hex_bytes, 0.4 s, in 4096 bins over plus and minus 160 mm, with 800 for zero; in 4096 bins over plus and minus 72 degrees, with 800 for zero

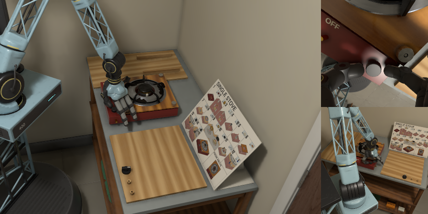R -130 1177 1316, 1 100 0, 75 0 -66, 34, tips 0 -31 157, 30 108 170, 0 27 160, -30 109 169. Base. Camera 1247, 5 65 75, 100 -8 0

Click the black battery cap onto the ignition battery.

8057F7727800800800C7280080080080087679B80080080080085F7B2800800800
